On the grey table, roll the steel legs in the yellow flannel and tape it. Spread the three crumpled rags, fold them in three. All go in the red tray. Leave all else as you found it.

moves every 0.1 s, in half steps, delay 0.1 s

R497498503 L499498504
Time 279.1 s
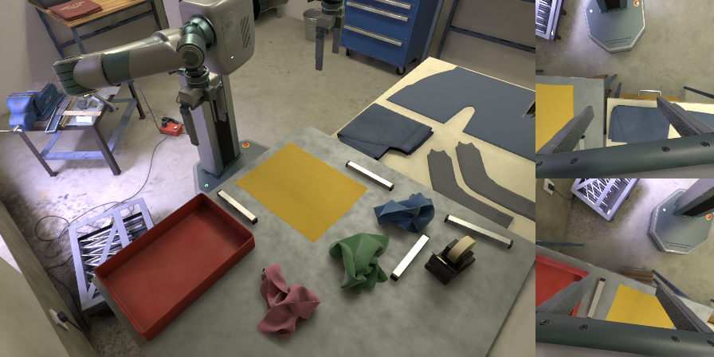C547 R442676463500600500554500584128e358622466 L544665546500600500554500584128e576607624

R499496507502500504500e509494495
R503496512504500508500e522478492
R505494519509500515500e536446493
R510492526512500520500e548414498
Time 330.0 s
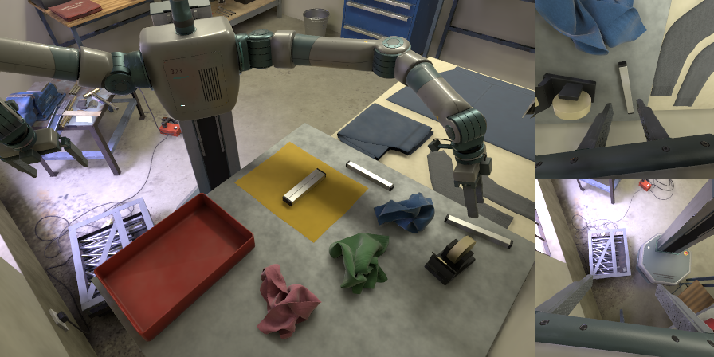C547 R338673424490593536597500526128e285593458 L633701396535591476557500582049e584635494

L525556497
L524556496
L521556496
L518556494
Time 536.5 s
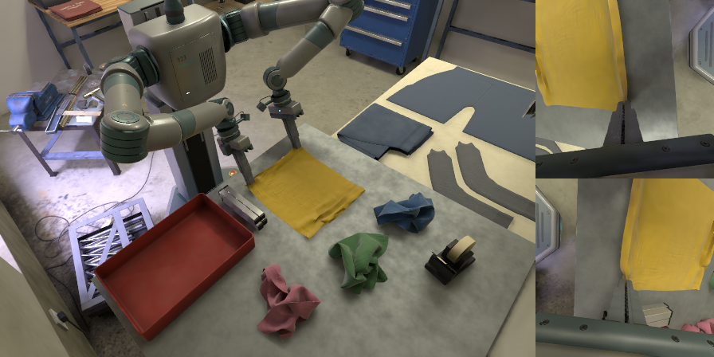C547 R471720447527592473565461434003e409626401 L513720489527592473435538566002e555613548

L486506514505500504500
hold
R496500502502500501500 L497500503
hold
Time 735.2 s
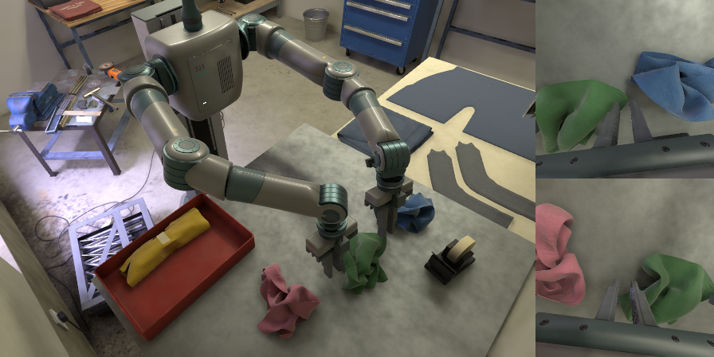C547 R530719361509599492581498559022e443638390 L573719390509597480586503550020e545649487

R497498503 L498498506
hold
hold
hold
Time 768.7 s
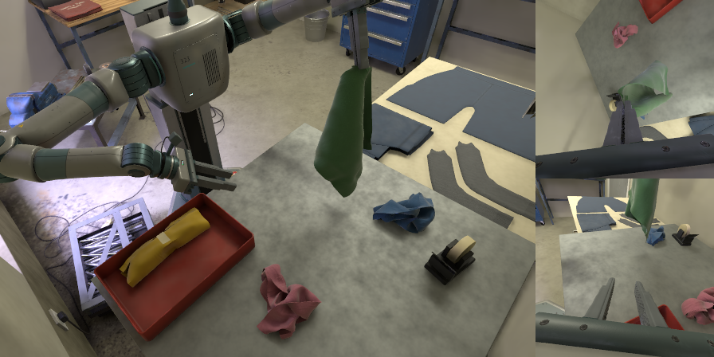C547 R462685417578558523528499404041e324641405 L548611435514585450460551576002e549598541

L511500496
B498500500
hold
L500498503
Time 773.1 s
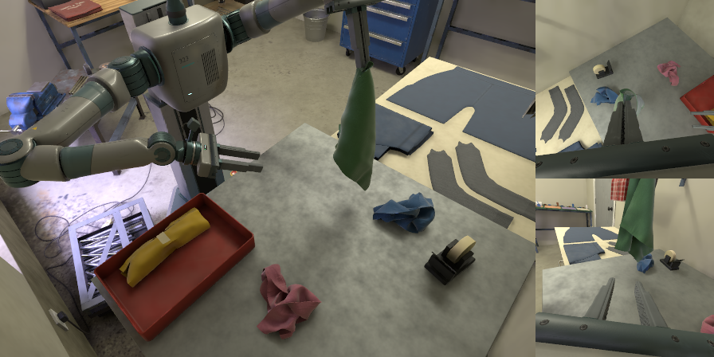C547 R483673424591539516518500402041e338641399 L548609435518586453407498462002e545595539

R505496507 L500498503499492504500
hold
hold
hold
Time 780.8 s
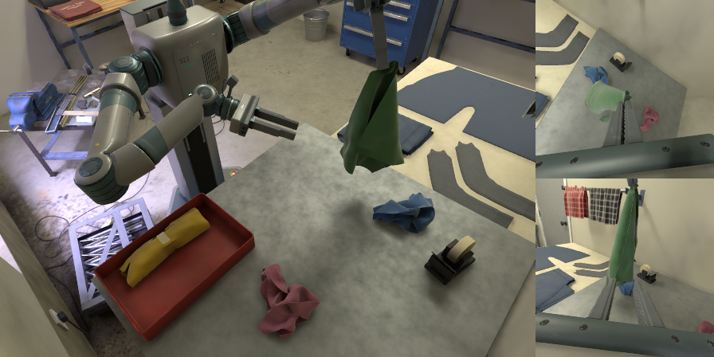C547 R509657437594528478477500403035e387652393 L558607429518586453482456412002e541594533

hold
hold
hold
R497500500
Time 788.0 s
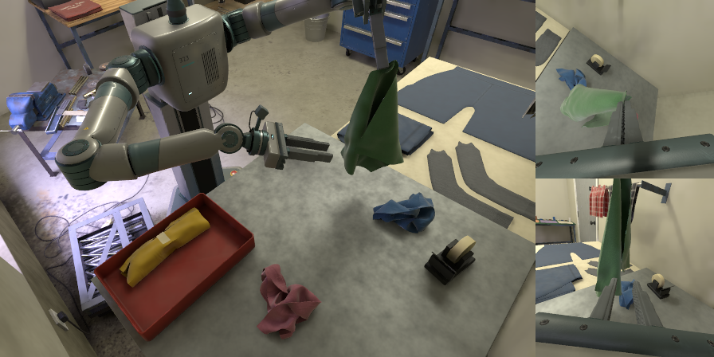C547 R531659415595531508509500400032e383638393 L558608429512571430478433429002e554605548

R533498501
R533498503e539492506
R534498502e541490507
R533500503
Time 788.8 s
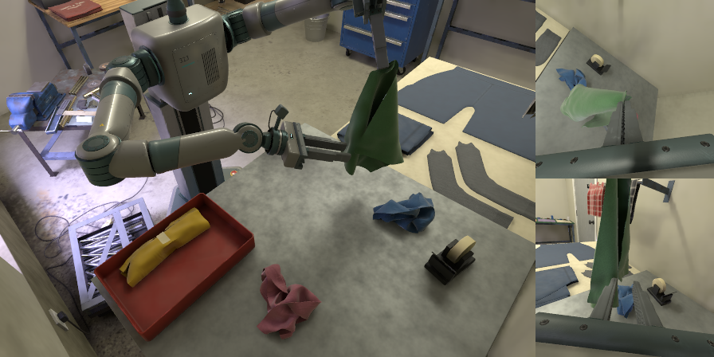C547 R542659415595531508509499400032e394637395 L558607429512571430478433429002e554605548

R529508505
R528506507
R525506504
R519504505
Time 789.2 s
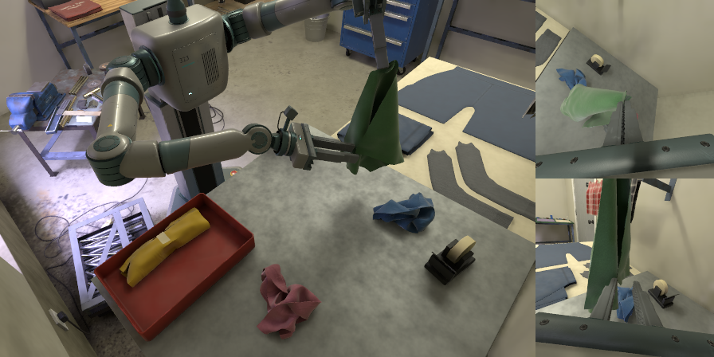C547 R548661416595531508509499400032e400638396 L558607429512571430478433429002e554605548

R513504503
hold
R503500503
hold
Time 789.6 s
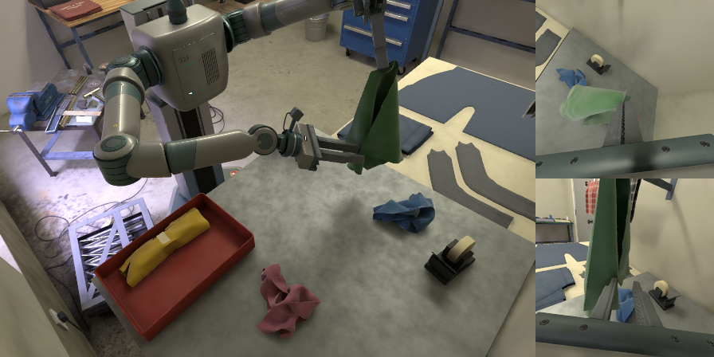C547 R551662416595531508509499400032e402639396 L558607429512571430478433429002e554605548

hold
hold
hold
hold
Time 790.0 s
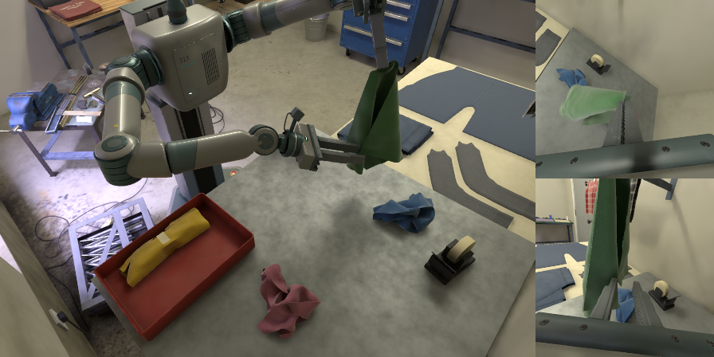C547 R551662416595531508509499400032e403639396 L558607429512571430478433429002e554605548

hold
hold
hold
hold
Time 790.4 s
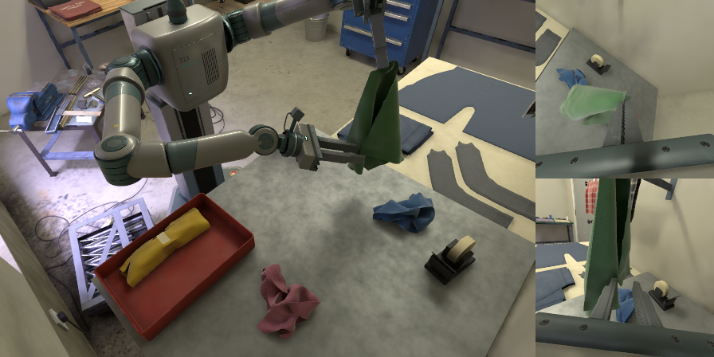C547 R551662416595531508509499400032e403639396 L558607429512571430478433429002e554605548

hold
R490494502
R482490501
R469484501e478484495
R462480500
R463474498500498500500
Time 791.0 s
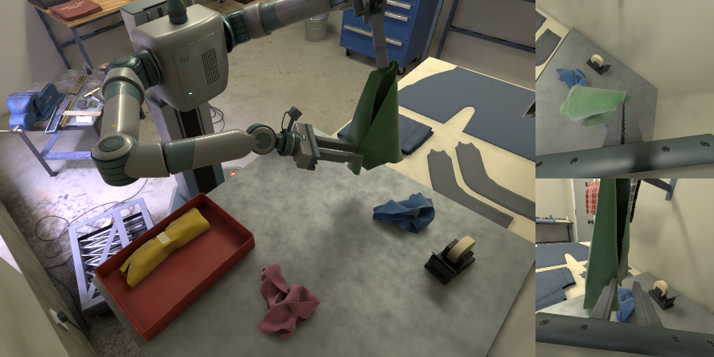C547 R549661416595531508509499400032e401638396 L558608429512571430478433429002e554605548

R470470499500494500500
R483468499500488500500e489440504
R494468498500486500500e499444507
R504466498501486498500e508468506
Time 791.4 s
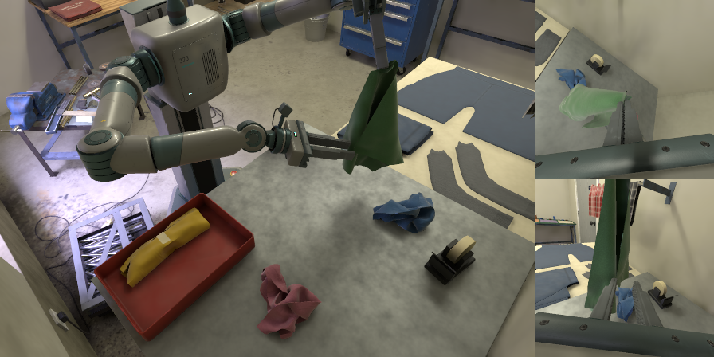C547 R543656415594531512513499401032e395630396 L558607429512571430478433429002e554605548

R508462499501484498500e514516501
R510456500501480498500e522558498
R510452500501474498500e530580498
R510450500503472497500
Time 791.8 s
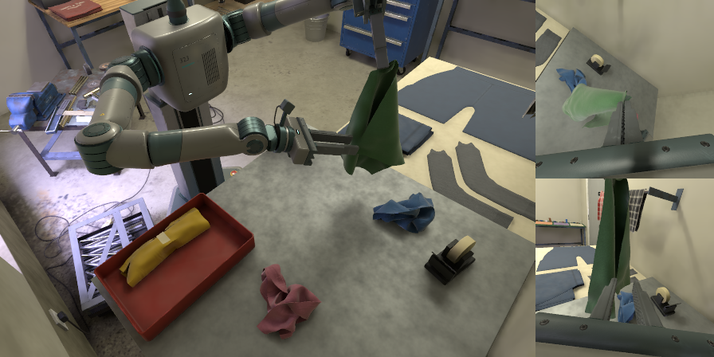C547 R545650414593531521522500402032e398634396 L558607429512571430478433429002e554605548

R511450499501474496500
R512450502501474496500
R512448502501480496500
R512450504503484497500
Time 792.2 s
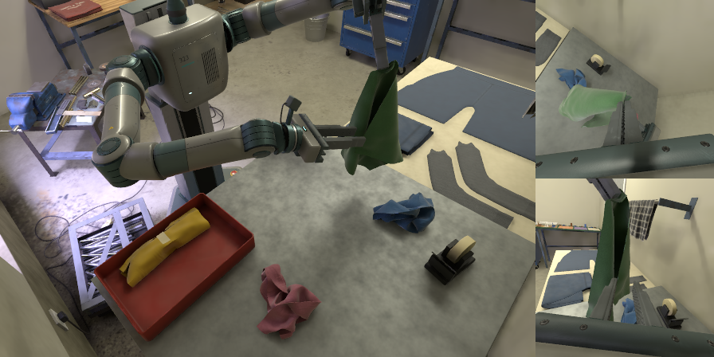C547 R547643413590529533535500406032e403640396 L558608429512571430478433429002e554605548

R512452504500490497500
R509456508
R508464506
R505472507
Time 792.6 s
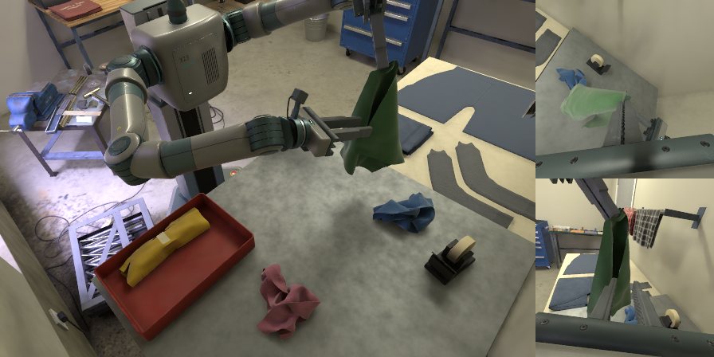C547 R549636414587528541542500409032e409640398 L558608429512571430478433429002e554605548

R502482504
hold
R499496502
hold
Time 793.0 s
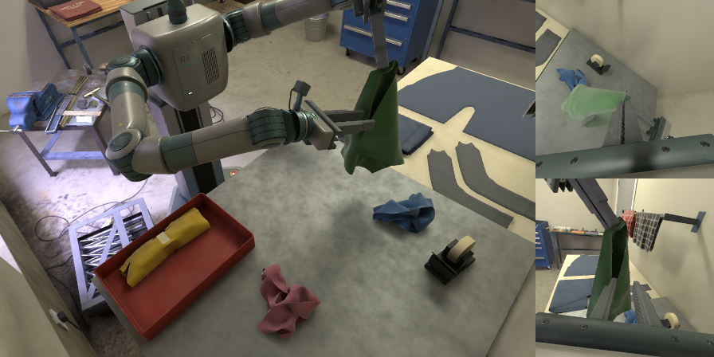C547 R550632414587528541542500409032e410638399 L558607429512571430478433429002e554605548

hold
hold
hold
hold
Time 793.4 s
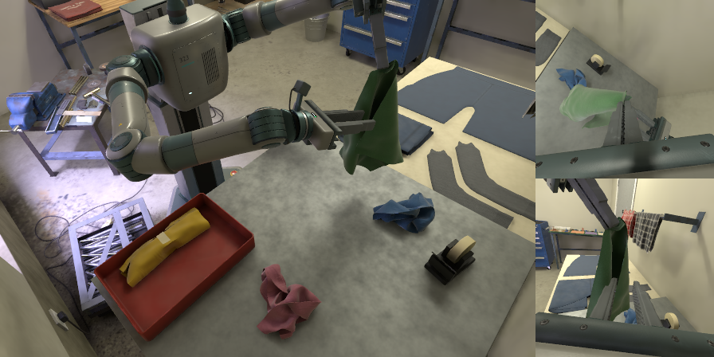C547 R550632414587528540542500409032e410638399 L558607429512571430478433429002e554605548

hold
hold
hold
hold
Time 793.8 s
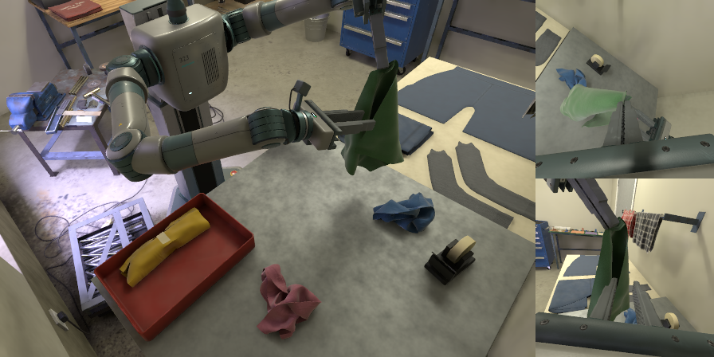C547 R550632414587528540542500409032e410638399 L558607429512571430478433429002e554605548

hold
hold
hold
hold
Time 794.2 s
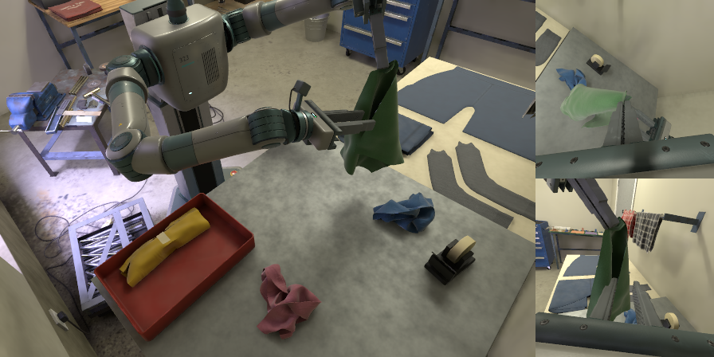C547 R550632414587528540542500409032e410638399 L558607429512571430478433429002e554605548

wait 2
R503498505
R509498508
R516498513
R523498516
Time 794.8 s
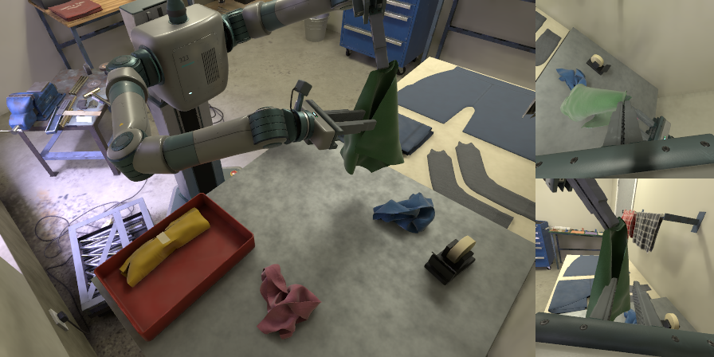C547 R551632415587528541542500409032e411638399 L558607429512571430478433429002e554605548

R526496518
R529496518
R527498517500502500500
R527500517
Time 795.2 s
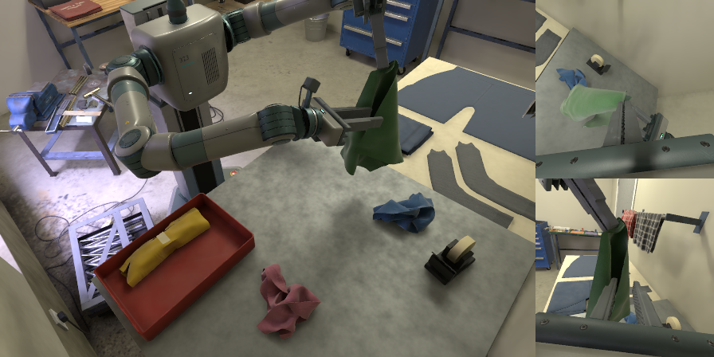C547 R556632417587528541542500409032e415637400 L558608429512571430478433429002e554605548

R527502517
R527504517
R526506518
R523508516
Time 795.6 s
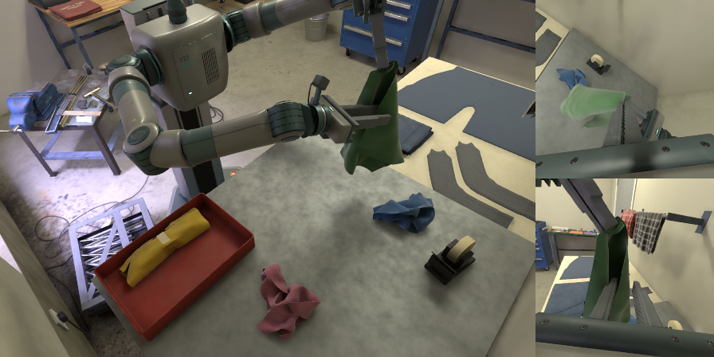C547 R561633420587528540542500409032e420637402 L558607429512571430478433429002e554605548

R516512513500502500500
R507516508
R497520500500506500500
R490524497500508500500
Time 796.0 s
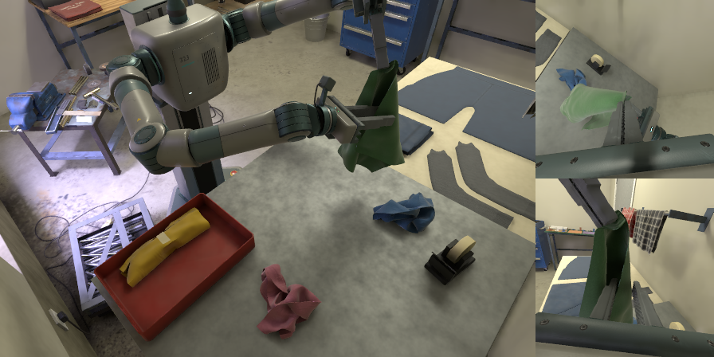C547 R564635421588528539541500409032e422638404 L558607429512571430478433429002e554605548

R484526495500508500500
R483528496500508500500
R484528495500508500500
R483528496500508500500
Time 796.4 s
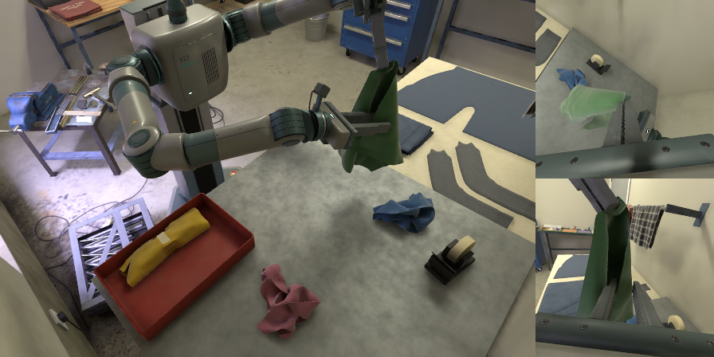C547 R562641420590528534536500407032e417639401 L558607429512571430478433429002e554605548

R484528497500508500500
R484526495500508500500
R484528497500508500500e478498492
R483526496500510500500
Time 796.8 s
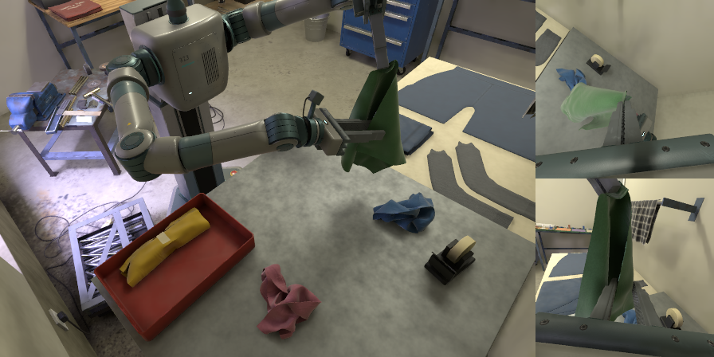C547 R560645419591528531532500405032e414639400 L558607429512571430478433429002e554605548

R483528496500510500500
R485526496500508500500
R485528496500508500500
R487530497500508500500
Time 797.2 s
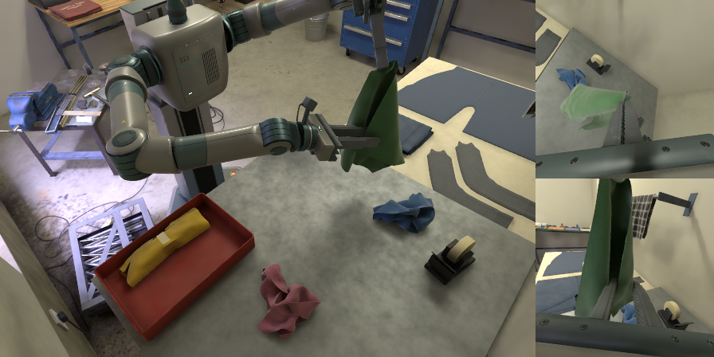C547 R557650418593528526527500404032e410637399 L558607429512571430478433429002e554605548

R487530497500510500500
R487528497500508500500
R488526496500508500500
R488524498500506500500
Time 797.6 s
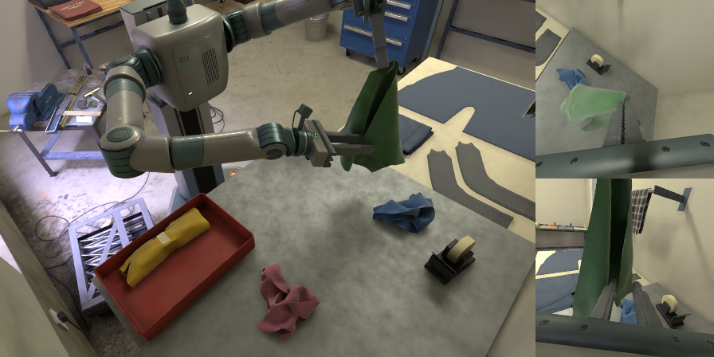C547 R555656417594527521522501402032e406633398 L558607429512571430478433429002e554605548

R490518500500506500500
R492514501
hold
hold
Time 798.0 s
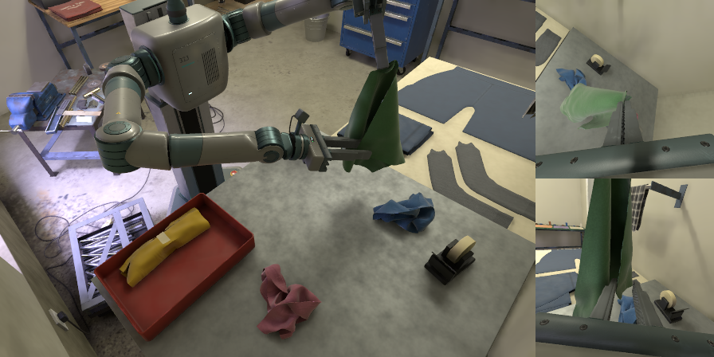C547 R554658416594527519519501402032e406630398 L558607429512571430478433429002e554605548

hold
hold
hold
hold
R498498506
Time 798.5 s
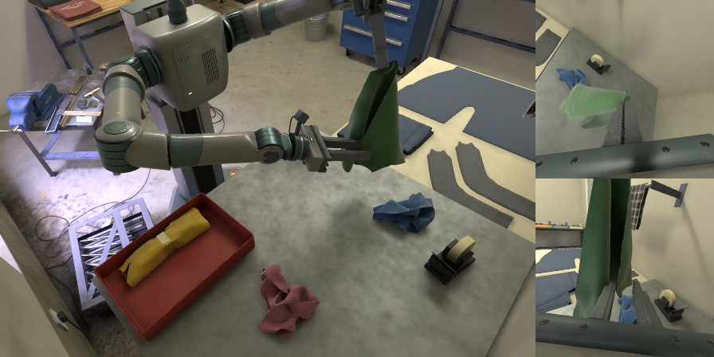C547 R554659416594527519519501402032e406630398 L558608429512571430478433429002e554605548

hold
hold
hold
R496496505
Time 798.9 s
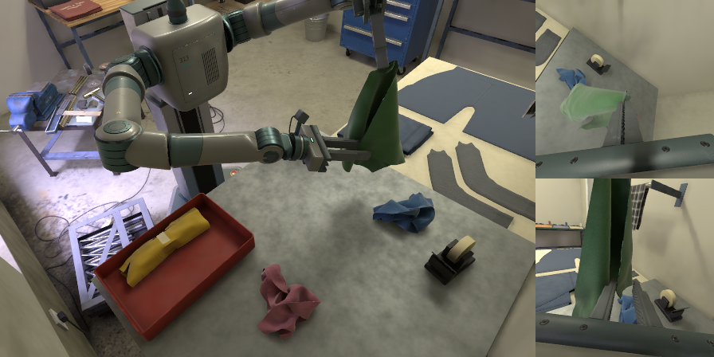C547 R554659416594527519519501402032e406629398 L558607429512571430478433429002e554605548

hold
hold
hold
hold
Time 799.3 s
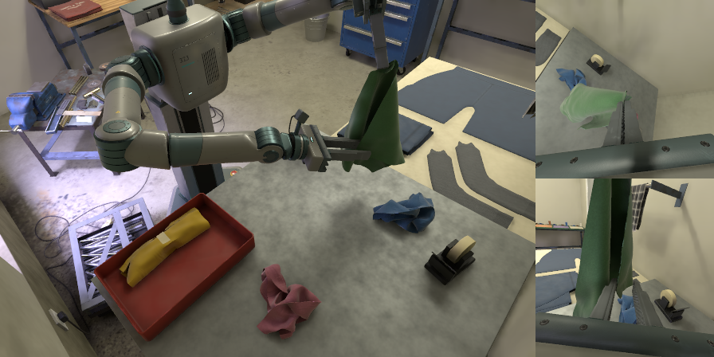C547 R554659417594527519519501402032e406629398 L558607429512571430478433429002e554605548

hold
hold
R501502506
R503506505
R504508508
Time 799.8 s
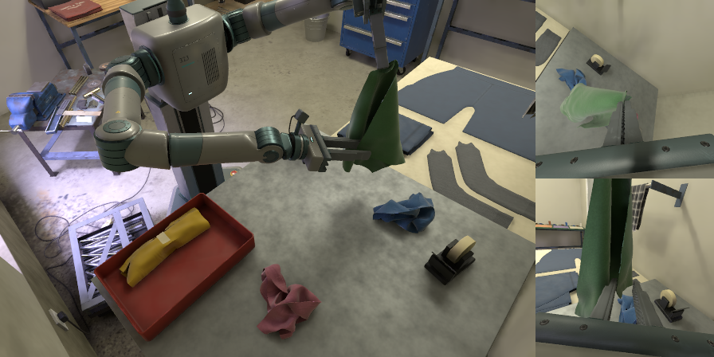C547 R554659417594527519519501402032e406629398 L558607429512571430478433429002e554605548

R502506510498502499489
R500502513
R497500516499500502482
R495500516499500502500
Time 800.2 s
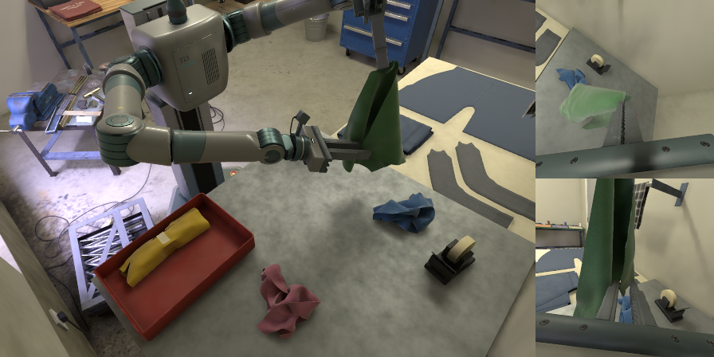C547 R555660417595527518518500402010e407626399 L558608429512571430478433429002e554605548

R495500516
hold
hold
hold
